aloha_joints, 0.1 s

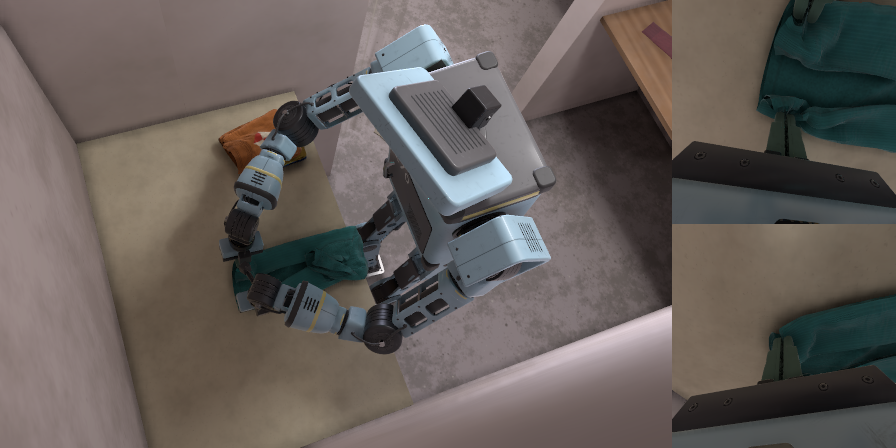R joints 64 11 -72 65 55 -74 -39, 522 -33 41, 11 15 -98, -99 1 -11, 2. L joints 50 11 -46 72 37 -87 -52, 517 91 39, 11 -13 -99, -99 0 -11, 2. Torso joints 511. Base. Camera 590 474 1670, -21 -31 -93, -94 32 11
[0.868, 0.191, -0.800, 1.261, 0.641, -1.514, -0.910, 0.02, 1.120, 0.183, -1.250, 1.138, 0.965, -1.295, -0.685, 0.02, 0.511, 0.000, 0.000, 0.000]

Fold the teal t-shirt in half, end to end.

[0.806, 0.248, -0.809, 1.446, 0.585, -1.515, -0.840, 0.00, 1.097, 0.258, -1.272, 1.338, 0.871, -1.298, -0.562, 0.01, 0.511, 0.000, 0.000, 0.000]
